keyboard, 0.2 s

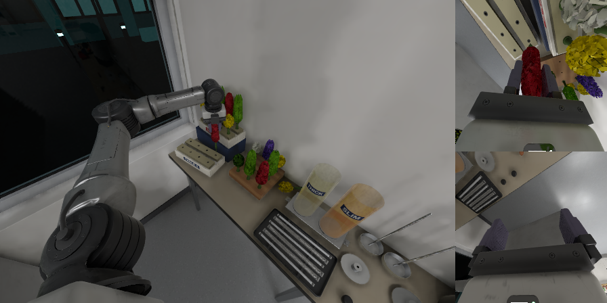R 439 296 -107, 0 100 0, 41 0 -91, 94. L -59 449 606, -1 100 8, 98 0 19, 31. Base. Head 66 45. Camera 697, 0 71 71, 100 0 0

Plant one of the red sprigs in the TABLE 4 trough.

L> a38 w25 e1 x7
